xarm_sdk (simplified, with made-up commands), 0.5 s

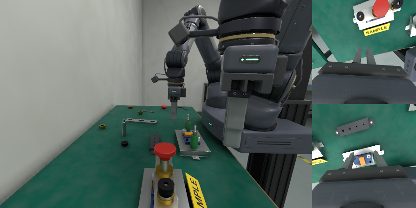R 347 90 125, 0 0 -100, -16 -99 0, 60. L 302 486 217, 0 0 -100, -35 -94 0, 15. Base. Camera 413 696 314, 2 -97 -23, -100 -2 1
right.set_servo_cartesian([347.3, 89.7, 124.5, -179.7, 0.0, -9.5])
right.set_gripper_position(462)
left.set_servo_cartesian([302.2, 486.2, 216.9, 180.0, 0.1, -20.7])
left.set_gripper_position(114)
base.move(0.0, 0.0, 0.0)

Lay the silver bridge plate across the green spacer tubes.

right.set_servo_cartesian([423.1, -9.5, 98.0, -179.8, -0.2, -9.5])
left.set_servo_cartesian([302.0, 486.4, 216.8, 180.1, 0.1, -20.7])
base.move(0.0, 0.2, 0.0)
